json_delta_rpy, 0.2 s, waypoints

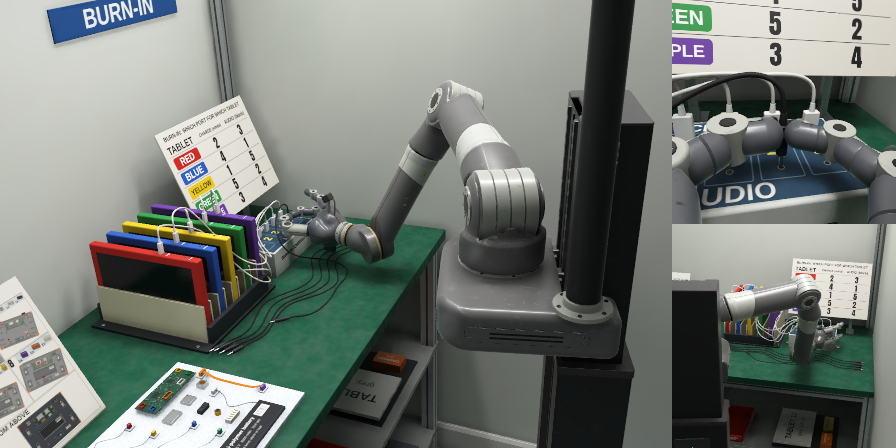R 594 -517 106, 90 -43 6, -44 -90 2, 0, tips 0 -13 158, 30 95 176, 0 10 160, -30 96 176. Base. Camera 108 1139 854, 19 -89 -41, -98 -19 -6

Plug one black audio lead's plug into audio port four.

{"arm": {"position": {"x": 0.0, "y": -0.1, "z": -8.2}, "rotation": {"roll": 0.2, "pitch": 0.1, "yaw": 0.0}, "thumb": {"thumb_x": 0.0, "thumb_y": 16.1, "thumb_z": -11.1}, "index": {"index_x": 0.0, "index_y": -0.3, "index_z": 0.1}, "middle": {"middle_x": 0.0, "middle_y": -26.1, "middle_z": -18.9}, "ring": {"ring_x": 0.0, "ring_y": -0.3, "ring_z": 0.2}}, "base": {"forward": 0.1, "left": 0.0, "turn_left": 0.0}}
